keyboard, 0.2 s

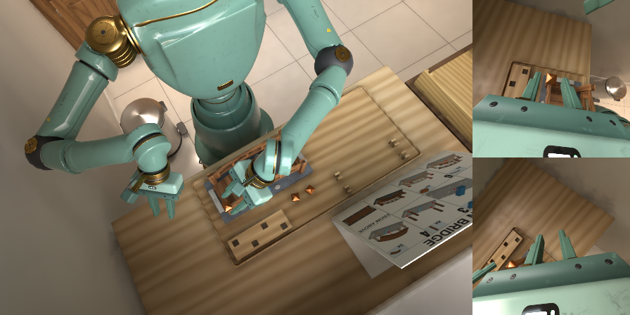R -262 718 111, -9 83 -55, -99 1 17, 30. L -97 762 140, -59 73 -34, -49 1 87, 40. Base. Camera 923, -10 94 33, 99 11 0

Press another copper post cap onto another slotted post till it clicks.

L> d35 r15 w8 e4
